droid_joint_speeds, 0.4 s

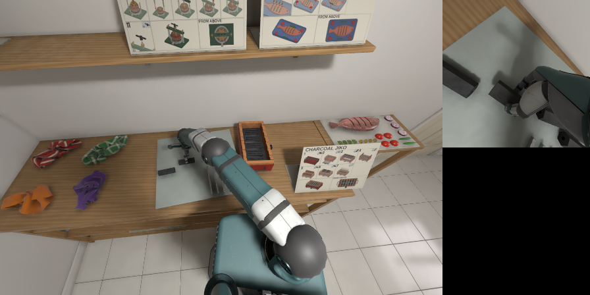R joints -43 84 47 42 28, 510 465 58, -50 -8 -86, 83 26 -50, 16, tips 15 25 124, 16 70 125, 6 44 68. Torso joints 852. Base. Head 7 55. Camera 12 183 953, 57 7 -82, 12 -99 0

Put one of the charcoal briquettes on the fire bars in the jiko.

[0.39, -0.44, 0.65, -0.17, 0.57, 0.98, 0.000, 0.000, 0.000, 0.000, 0.000, 0.000, 0.000, 0.000, -0.007, 0.000, 0.000, 0.000, 0.000, 0.00, 0.00]
